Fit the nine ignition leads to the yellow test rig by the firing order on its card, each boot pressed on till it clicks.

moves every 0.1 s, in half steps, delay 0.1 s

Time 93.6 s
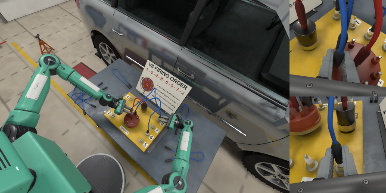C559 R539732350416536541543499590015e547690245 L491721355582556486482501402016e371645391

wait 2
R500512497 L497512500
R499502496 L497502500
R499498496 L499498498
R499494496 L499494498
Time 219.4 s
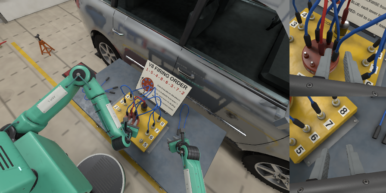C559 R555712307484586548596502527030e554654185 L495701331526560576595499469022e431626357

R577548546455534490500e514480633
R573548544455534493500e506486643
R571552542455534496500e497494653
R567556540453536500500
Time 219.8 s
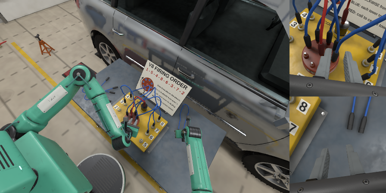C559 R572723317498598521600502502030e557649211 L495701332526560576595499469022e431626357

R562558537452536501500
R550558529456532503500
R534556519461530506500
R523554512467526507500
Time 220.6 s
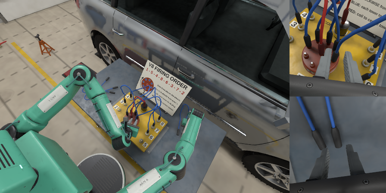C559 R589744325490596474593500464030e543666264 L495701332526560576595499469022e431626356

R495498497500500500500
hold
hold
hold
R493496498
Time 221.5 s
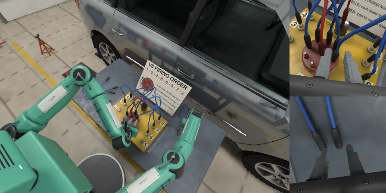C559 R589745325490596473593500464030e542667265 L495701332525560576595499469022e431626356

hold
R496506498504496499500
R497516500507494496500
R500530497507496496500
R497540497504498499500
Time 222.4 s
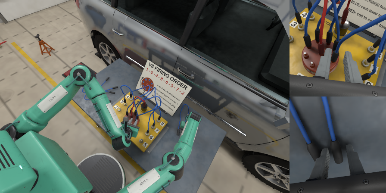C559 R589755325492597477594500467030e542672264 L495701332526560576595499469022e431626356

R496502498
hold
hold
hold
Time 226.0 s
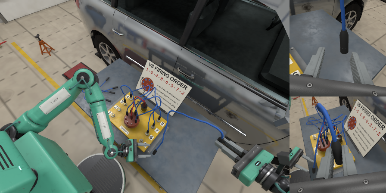C559 R571616280452547575582494556015e549641178 L518697284593535504504500400046e434630355

R476494442 L492500478499520493500
R476496442 L493498488501514494500
R478496445 L496498495500508497500
R479496450
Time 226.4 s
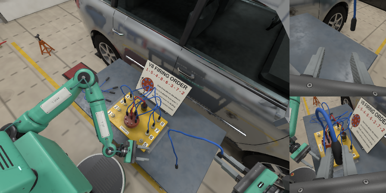C559 R567615268452547575583494556015e546645169 L517697280595531492491500400046e433633358

R481496456
R485496466
R487496477
R490496485
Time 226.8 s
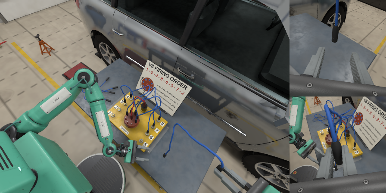C559 R564615260452547574582495556015e544648163 L517697280595531491490500400046e433633358

hold
hold
hold
hold
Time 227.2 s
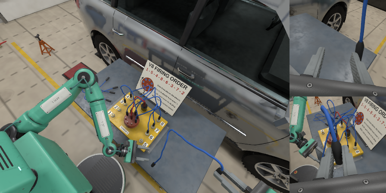C559 R564615259452547574582495556015e543649162 L517697280595531491490500400046e433633358

hold
hold
R496498501
hold
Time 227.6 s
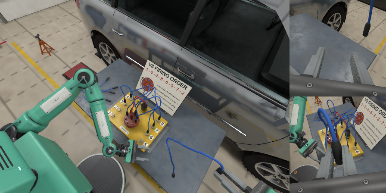C559 R564615259452547574582495556015e543649162 L517697280595531491490500400046e433633358

hold
hold
hold
hold
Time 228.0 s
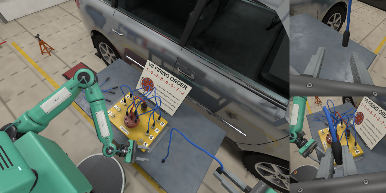C559 R564615259452547574582495556015e543649162 L517697280595531491490500400046e433633358

hold
hold
hold
hold
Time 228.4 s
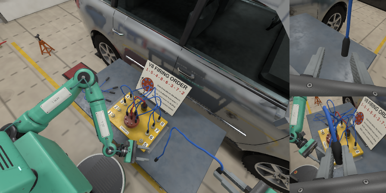C559 R564615259452547574582495556015e543649162 L517697280595531491490500400046e433633358

hold
hold
hold
hold
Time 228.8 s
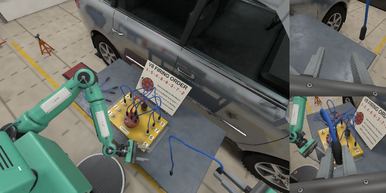C559 R564615259452547574582495556015e543649162 L517697280595531491490500400046e433633358

hold
hold
hold
hold
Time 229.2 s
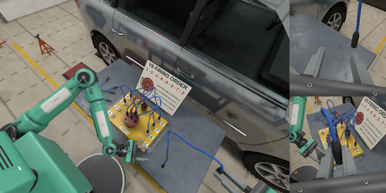C559 R564615259452547574582495556015e543649162 L517697280595531491490500400046e433633358

hold
hold
hold
hold
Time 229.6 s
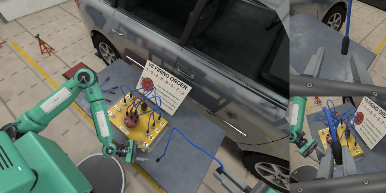C559 R564615259452547574582495556015e543649162 L517697280595531491490500400046e433633358

hold
hold
hold
hold
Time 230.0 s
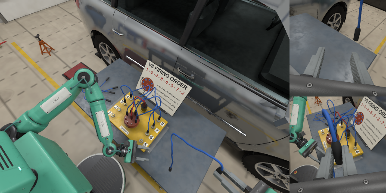C559 R564615259452547574582495556015e543649162 L517697280595531491490500400046e433633358

hold
hold
hold
hold
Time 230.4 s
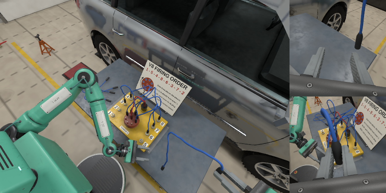C559 R564615259452547574582495556015e543649162 L517697280595531491490500400046e433633358

hold
hold
hold
hold
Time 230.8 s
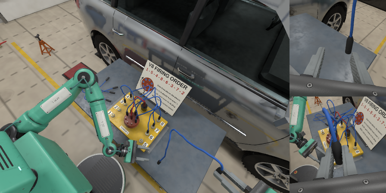C559 R564615259452547574582495556015e543649162 L517697280595531491490500400046e433633358

hold
hold
hold
hold
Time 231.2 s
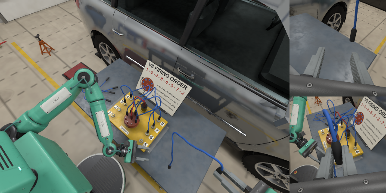C559 R564615259452547574582495556015e543649162 L517697280595531491490500400046e433633358

hold
hold
hold
hold
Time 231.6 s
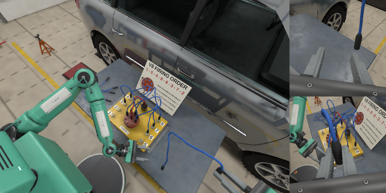C559 R564615259452547574582495556015e543649162 L517697280595531491490500400046e433633358

hold
hold
hold
hold
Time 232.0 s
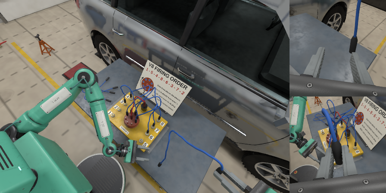C559 R564615259452547574582495556015e543649162 L517697280595531491490500400046e433633358

hold
hold
hold
hold
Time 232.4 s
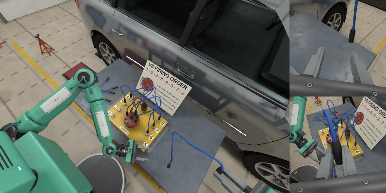C559 R564615259452547574582495556015e543649162 L517697280595531491490500400046e433633358

hold
hold
hold
hold
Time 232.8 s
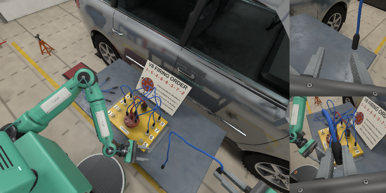C559 R564615259452547574582495556015e543649162 L517697280595531491490500400046e433633358

hold
hold
hold
hold
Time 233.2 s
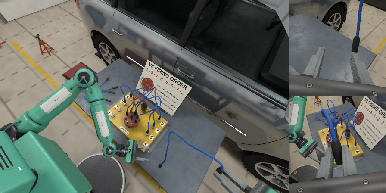C559 R564615259452547574582495556015e543649162 L517697280595531491490500400046e433633358

hold
hold
hold
hold
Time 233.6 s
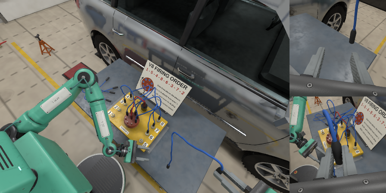C559 R564615259452547574582495556015e543649162 L517697280595531491490500400046e433633358

hold
hold
hold
hold
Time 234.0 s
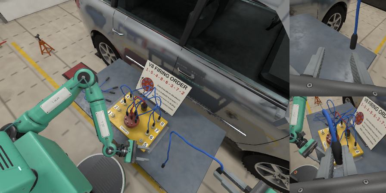C559 R564615259452547574582495556015e543649162 L517697280595531491490500400046e433633358

hold
hold
hold
hold
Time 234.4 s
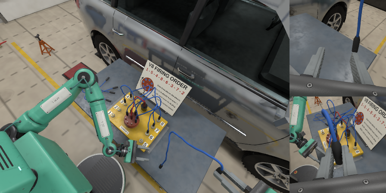C559 R564615259452547574582495556015e543649162 L517697280595531491490500400046e433633358

hold
hold
hold
hold
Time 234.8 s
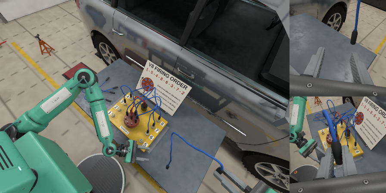C559 R564615259452547574582495556015e543649162 L517697280595531491490500400046e433633358

hold
hold
hold
hold
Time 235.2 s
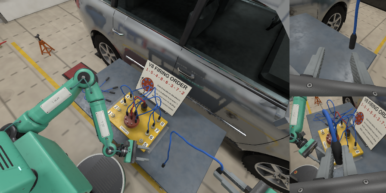C559 R564615259452547574582495556015e543649162 L517697280595531491490500400046e433633358

hold
hold
hold
hold
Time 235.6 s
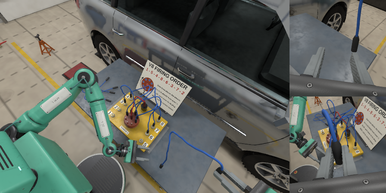C559 R564615259452547574582495556015e543649162 L517697280595531491490500400046e433633358

hold
hold
hold
hold
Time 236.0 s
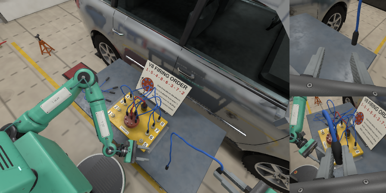C559 R564615259452547574582495556015e543649162 L517697280595531491490500400046e433633358

hold
hold
hold
hold
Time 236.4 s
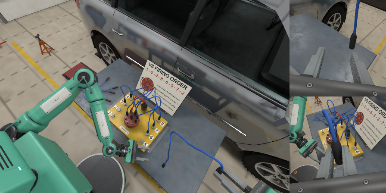C559 R564615259452547574582495556015e543649162 L517697280595531491490500400046e433633358

hold
hold
hold
hold
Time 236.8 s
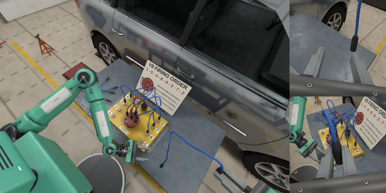C559 R564615259452547574582495556015e543649162 L517697280595531491490500400046e433633358

hold
hold
hold
hold
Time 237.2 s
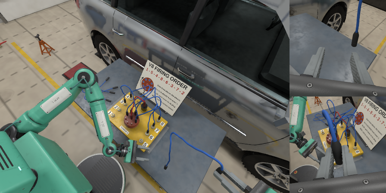C559 R564615259452547574582495556015e543649162 L517697280595531491490500400046e433633358

hold
hold
hold
hold
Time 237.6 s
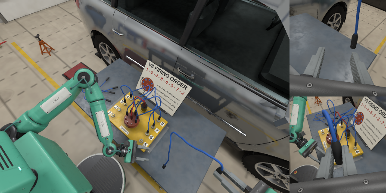C559 R564615259452547574582495556015e543649162 L517697280595531491490500400046e433633358

hold
hold
L505500491498504504500
L516504482497510513500
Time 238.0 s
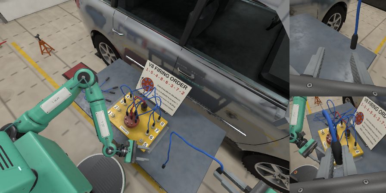C559 R564615259452547574582495556015e543649162 L517697280595531491490500400046e433633358

L531510469497520521500
L544516459493526526500
L555524454489526527500
L564528458488522523500
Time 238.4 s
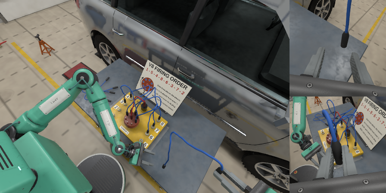C559 R564615259452547574582495556015e543649162 L526700272586545476476493403046e434629354

L559526467491514515500
L548520476
L536514483
L527510488
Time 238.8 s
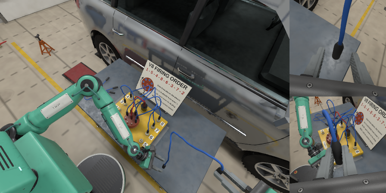C559 R564615259452547574582495556015e543649162 L538705266579551466469486406046e441629346

L513504494
L503502497499500498460
L497498500499500498460
L497498500500500500460
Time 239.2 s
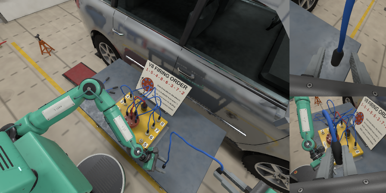C559 R564615259452547574582495556015e543649162 L541707265579551466469486406034e444632343

L497498500500500500477
hold
hold
hold
hold
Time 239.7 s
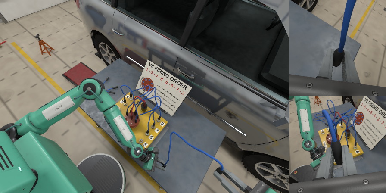C559 R564615259452547574582495556015e543649162 L541707265579551466469486406016e444632343

R487512506 L490482503
R479530515501498502500 L482466510
R468552524503494503500 L463460528503500500500
R459570532504494505500 L445468543504498502500
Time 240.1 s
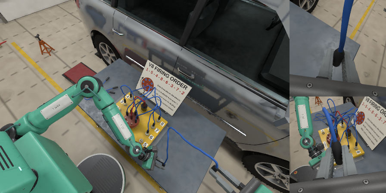C559 R562620261451546574582495557015e543650161 L539702266579551466469486406016e442629344

R452582537504494505500 L434480555503496503500
R452586537505492503500 L431490557503496503500
R454588538505492503500 L432496559504498505500
R454588538504494505500 L435498559504498505500
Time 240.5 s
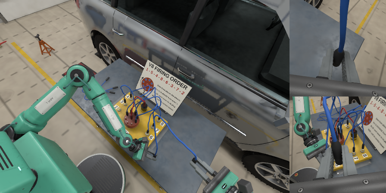C559 R553635268446542573579496561015e540655156 L528699276579553469472487405016e432621353

R454588538504494505500 L435500559503498503500
R454586538504494505500 L434504562503498503500
R454588538504494505500 L436504564503498503500
R454588538504494505500 L436504564503498503500
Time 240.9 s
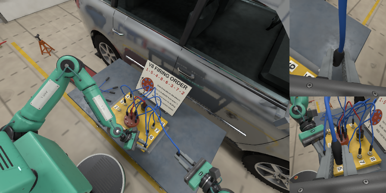C559 R544655276441538572576497564015e539658154 L514699289578555472473489404016e419617363

R454588538504494505500 L439504564503498503500
R451586538503494503500 L440506565504498502500
R451588538503494503500 L440506565506496501500
R452588540503494503500 L441508567
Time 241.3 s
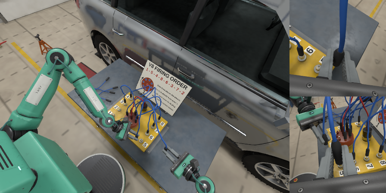C559 R534676285437534570573497568015e541659157 L500701305578557474475491404016e405616372

R454586538504494505500 L442508568504498499500
R452586540504494505500 L442510568506498501500
R451586541504494505500 L445510571506496501500
R451586541503494503500 L446510570506496498500
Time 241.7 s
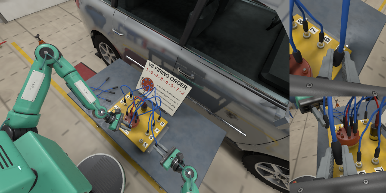C559 R524695294432529567570498571015e545662164 L488703320578558478477494403016e389617379

R451584541501494504500e532504570 L451512572506496498500
R449582542501494504500e530506577 L455516574506496498500
R449576542503494503500e524524573 L464524576507496499500
R446572542504494505500e519538567 L479530572507496499500
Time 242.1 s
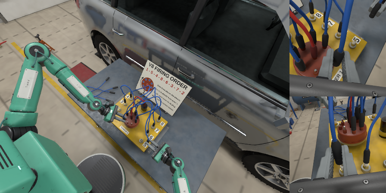C559 R514713303428526565567500574015e551665178 L479706335580558483480498402016e372620384

R456554534 L500530547
R469534525 L516524523
R482514512 L515514506
hold
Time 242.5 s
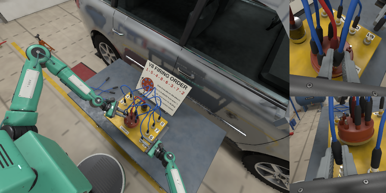C559 R506724310426523563565500576015e554672189 L480712344580558485481501402016e368625387

R496498498
hold
R497498500
hold
